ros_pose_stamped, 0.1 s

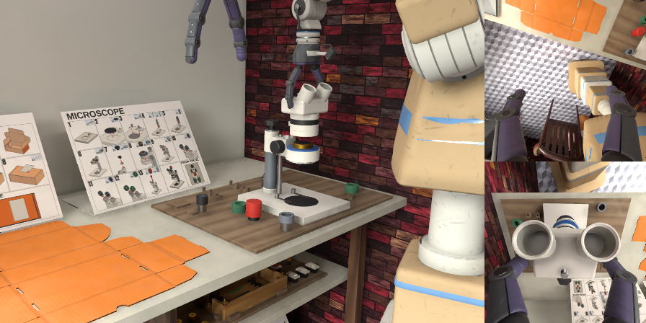R 411 -259 307, 0 -1 -100, 36 93 0, 97, tips 0 -57 147, 0 56 147. L 351 291 438, 0 0 -100, 0 -100 0, 126, tips 0 75 146, 0 -74 147. Base. Camera -30 933 452, 45 -86 -24, -88 -47 1
right_pose: {position: {x: 0.4112, y: -0.2595, z: 0.3070}, orientation: {x: 0.183, y: 0.983, z: -0.002, w: 0.000}}
right_gripper: {position: 0.0969}
right_thumb: {thumb_x: 0.0000, thumb_y: -0.0572, thumb_z: 0.1465}
right_index: {index_x: 0.0000, index_y: 0.0562, index_z: 0.1469}
left_pose: {position: {x: 0.3510, y: 0.2909, z: 0.4380}, orientation: {x: -1.000, y: 0.000, z: 0.001, w: 0.000}}
left_gripper: {position: 0.1261}
left_thumb: {thumb_x: 0.0000, thumb_y: 0.0746, thumb_z: 0.1460}
left_index: {index_x: 0.0000, index_y: -0.0741, index_z: 0.1465}
base: {forward: 0.0000, left: 0.0000, turn_left: 0.000}

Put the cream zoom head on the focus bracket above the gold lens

right_pose: {position: {x: 0.4104, y: -0.2575, z: 0.2976}, orientation: {x: 0.182, y: 0.983, z: 0.000, w: -0.001}}
right_gripper: {position: 0.0822}
right_thumb: {thumb_x: 0.0000, thumb_y: -0.0191, thumb_z: 0.1426}
right_index: {index_x: 0.0000, index_y: 0.0000, index_z: 0.1350}
left_pose: {position: {x: 0.3507, y: 0.2906, z: 0.4380}, orientation: {x: -1.000, y: 0.000, z: 0.001, w: 0.000}}
base: {forward: -0.0001, left: 0.0001, turn_left: 0.000}
